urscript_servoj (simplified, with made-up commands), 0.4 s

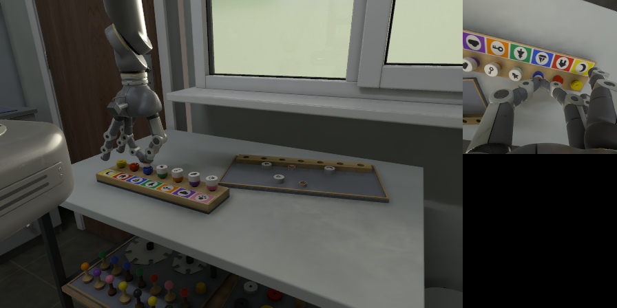R joints 12 36 24 116 -35 38 -67, 535 66 80, 0 0 -100, 6 100 0, 0, tips 0 -12 176, 30 99 175, 0 8 178, -30 100 175. Torso joints 768. Base. Camera -116 -360 351, 90 27 -35, 28 -96 -2
servoj([0.2105, 0.6236, 0.4121, 2.0270, -0.6165, 0.6708, -1.1690])
rq_move(255)
set_thumb([0.000, -0.012, 0.176])
set_index([0.030, 0.099, 0.175])
set_middle([0.000, 0.008, 0.178])
set_ring([-0.030, 0.100, 0.175])
set_torso([0.768])
set_base([0.000, 0.000, 0.0000])

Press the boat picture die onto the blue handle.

servoj([0.1948, 0.6577, 0.3931, 2.0200, -0.6282, 0.6406, -1.1455])
set_thumb([0.000, 0.021, 0.155])
set_middle([0.000, -0.039, 0.142])
set_ring([-0.030, 0.099, 0.175])
set_base([0.000, 0.000, 0.0001])
